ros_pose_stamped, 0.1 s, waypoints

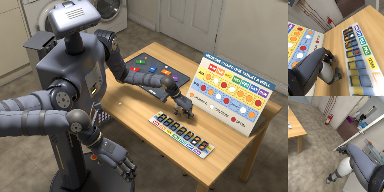R 383 -379 390, 0 0 -100, 100 0 0, 96, tips 15 -12 123, 21 106 124, 4 106 125, -13 107 122, -28 104 102. L 479 254 38, 0 0 -100, -100 9 0, 12, tips 18 -28 107, 17 -66 108, 7 -44 73, -10 -40 65, -21 -39 59. Base. Camera 661 -912 1236, -24 70 -67, 95 33 0
right_pose: {position: {x: 0.3826, y: -0.3793, z: 0.3900}, orientation: {x: -0.707, y: -0.707, z: 0.000, w: 0.001}}
right_gripper: {position: 0.0960}
right_thumb: {thumb_x: 0.0149, thumb_y: -0.0120, thumb_z: 0.1231}
right_index: {index_x: 0.0211, index_y: 0.1056, index_z: 0.1242}
right_middle: {middle_x: 0.0039, middle_y: 0.1063, middle_z: 0.1253}
right_ring: {ring_x: -0.0126, ring_y: 0.1067, ring_z: 0.1216}
right_little: {little_x: -0.0282, little_y: 0.1044, little_z: 0.1022}
left_pose: {position: {x: 0.4790, y: 0.2540, z: 0.0382}, orientation: {x: -0.673, y: 0.739, z: 0.001, w: 0.002}}
left_gripper: {position: 0.0116}
left_thumb: {thumb_x: 0.0178, thumb_y: -0.0282, thumb_z: 0.1067}
left_index: {index_x: 0.0174, index_y: -0.0656, index_z: 0.1078}
left_middle: {middle_x: 0.0065, middle_y: -0.0439, middle_z: 0.0735}
left_ring: {ring_x: -0.0095, ring_y: -0.0404, ring_z: 0.0652}
left_little: {little_x: -0.0211, little_y: -0.0390, little_z: 0.0591}
base: {forward: 0.0000, left: 0.0000, turn_left: 0.000}

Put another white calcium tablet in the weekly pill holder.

right_pose: {position: {x: 0.3827, y: -0.3796, z: 0.3898}, orientation: {x: -0.707, y: -0.707, z: 0.000, w: 0.001}}
left_pose: {position: {x: 0.4193, y: 0.3491, z: 0.0381}, orientation: {x: -0.660, y: 0.751, z: 0.001, w: 0.002}}
left_gripper: {position: 0.0113}
left_thumb: {thumb_x: 0.0178, thumb_y: -0.0283, thumb_z: 0.1067}
left_index: {index_x: 0.0172, index_y: -0.0656, index_z: 0.1078}
left_middle: {middle_x: 0.0065, middle_y: -0.0440, middle_z: 0.0737}
left_ring: {ring_x: -0.0095, ring_y: -0.0404, ring_z: 0.0662}
left_little: {little_x: -0.0207, little_y: -0.0389, little_z: 0.0586}
base: {forward: 0.0000, left: 0.0000, turn_left: 0.001}
